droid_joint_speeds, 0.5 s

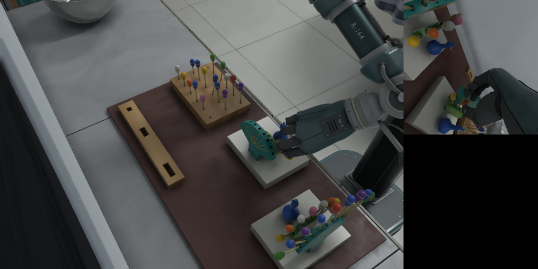R joints 105 4 -113 101 61 -101 83, 523 19 994, 5 -60 -80, 100 2 5, 13, tips 15 33 124, 24 60 125, 6 62 125, -10 41 58, -22 41 53. Torso joints 700. Base. Camera 905 302 1585, -32 -53 -79, -85 53 0

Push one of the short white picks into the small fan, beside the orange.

[0.18, 0.68, 0.04, 0.39, -0.05, 0.31, -0.11, 0.85, 0.000, 0.000, 0.000, 0.000, 0.002, 0.000, 0.000, 0.000, 0.000, 0.000, -0.001, 0.009, 0.000, -0.001, 0.005, 0.002, 0.000, 0.000, 0.002]
